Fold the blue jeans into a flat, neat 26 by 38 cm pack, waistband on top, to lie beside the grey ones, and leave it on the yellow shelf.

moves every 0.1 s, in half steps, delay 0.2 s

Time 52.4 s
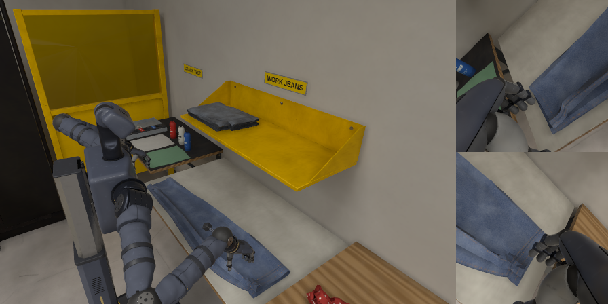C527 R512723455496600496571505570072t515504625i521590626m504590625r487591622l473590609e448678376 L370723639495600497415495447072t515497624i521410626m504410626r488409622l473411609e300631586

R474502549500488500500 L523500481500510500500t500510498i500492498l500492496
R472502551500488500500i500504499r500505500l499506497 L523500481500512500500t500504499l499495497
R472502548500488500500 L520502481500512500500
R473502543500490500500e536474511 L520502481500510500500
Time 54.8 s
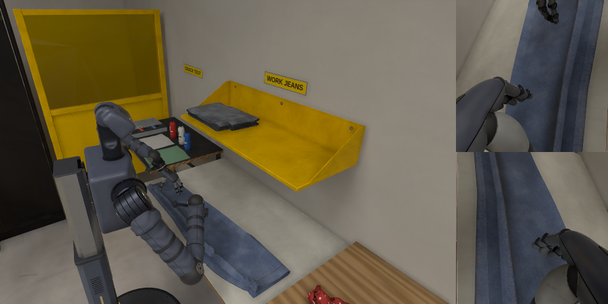C527 R464750538499600491504509599096t515488623i521605624m504606625r487607622l472604602e468721442 L423740595491600503405491528096t515512623i521399626m503393626r488393622l472398603e337655626

R488520516500496500500 L518512484499508499500
R495508509
hold
hold
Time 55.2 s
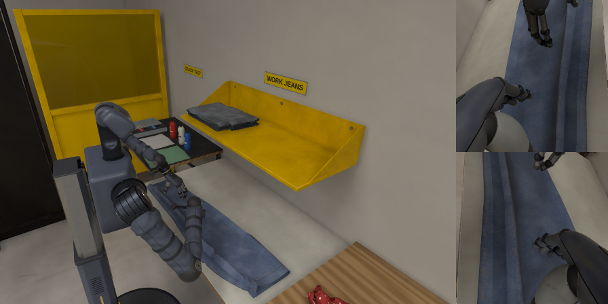C527 R461755542499600491501509600096t515488623i521605624m504606625r487607622l472604602e467723445 L427743592492600503407491535096t515512623i521399626m503393626r488393622l472398603e342659628

L500500500
hold
hold
hold
hold
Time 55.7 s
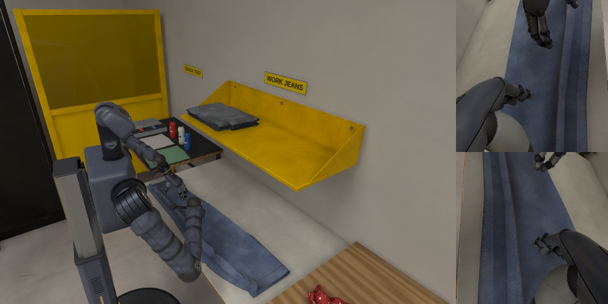C527 R461755542500600491501509600096t515488623i521605624m504606625r487607622l472604602e467723445 L427743592492600503407491535096t515512623i521399626m503393626r488393622l472398603e342659628

hold
R501510499
R499522499
R496536496 L505500494
R491540492 L509500487
R481526482 L515500478
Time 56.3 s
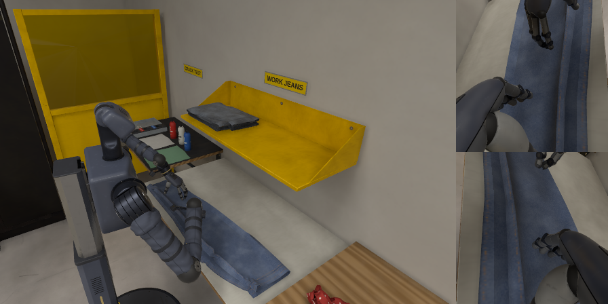C527 R461757542499600491501509600096t515488623i521605624m504606625r487607622l472604602e466723444 L427743592492600503407491535096t515512623i521399626m503393626r488393622l472398603e342659628

R472510471 L519500471
R469502463 L524502462
R473500459 L529504456
R484500455 L531504455e554524509
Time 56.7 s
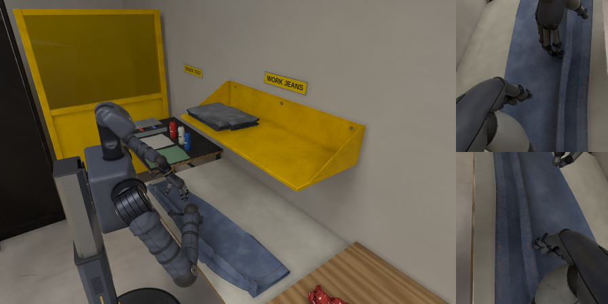C527 R456763537500600491501509600096t515488623i521605624m504606625r487607622l472604602e462725438 L431743587492600503407491535096t515512623i521399626m503393626r488393622l472398603e348663629

R492500452 L532504456e554526506
R502500450 L532506456e554530504
R509500452 L529510454
R515500454 L529510456501500499500
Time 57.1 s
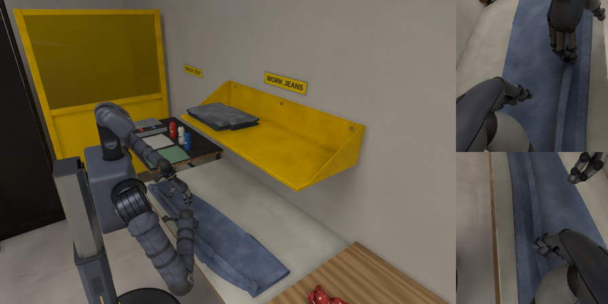C527 R453763529500600491501509600096t515488623i521605624m504606625r487607622l472604602e460724430 L437744579492600503407491535096t515512623i521399626m503393626r488393622l472398603e357667631

R521500457 L529512456
R524500457 L528516458
R527500457 L528520458
R525500458 L527524459
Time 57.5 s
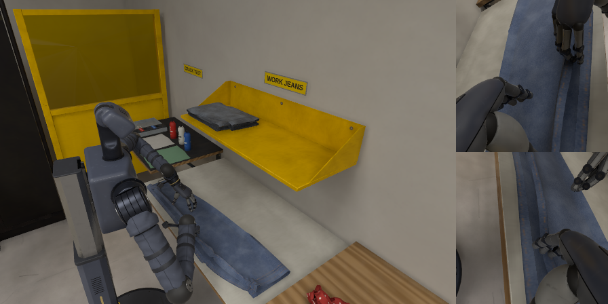C527 R457763517500600491501509600096t515488623i521605624m504606625r487607622l472604602e462718417 L444747568492600503407491535096t515512623i521399626m503393626r488393622l472398603e371677630

R525502458 L525526461
R527500459 L520524467
R527500459 L516522474
R527500459500498500500 L512516481
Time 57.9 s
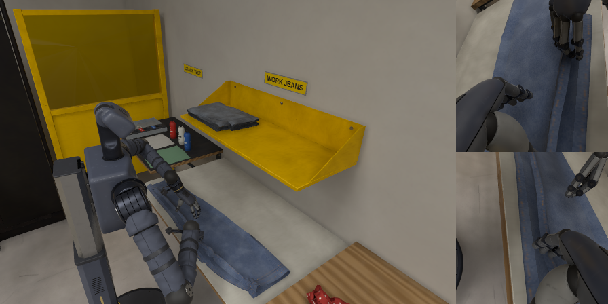C527 R462763509500600491501509600096t515488623i521605624m504606625r487607622l472604602e463713410 L449751560492600503407491535096t515512623i521399626m503393626r488393622l472398603e379683627

R530500459500496500500 L508514486
R531500461500496500500 L504518490
R531500461500494500500 L501524493
R533500462500494500500 L497534492e505514491
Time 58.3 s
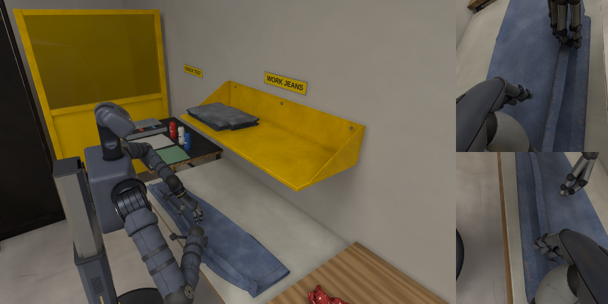C527 R468763500500600491500509600096t515488623i521605624m504606625r487607622l472604602e465705402 L452755556492600503407492535096t515512623i521399626m503393626r488393622l472398603e384688624

R534500463500494500500 L488540489
R533500465500494500500 L473526485
R533500465500494500500 L454508485
R534500463500494500500r500499500 L446500491
